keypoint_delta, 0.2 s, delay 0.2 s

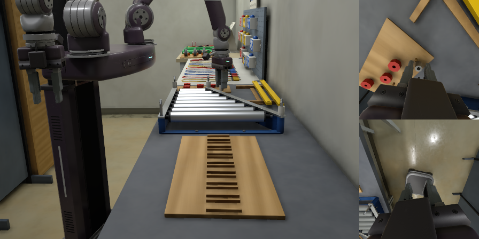R -324 178 827, 0 100 0, -100 0 -8, 40. L 176 292 1516, 0 100 0, 42 0 -91, 30. Base. Camera 325, -1 28 96, 100 3 0

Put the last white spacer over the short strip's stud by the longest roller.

R500500500 L500500500487500528512500473 B500500500
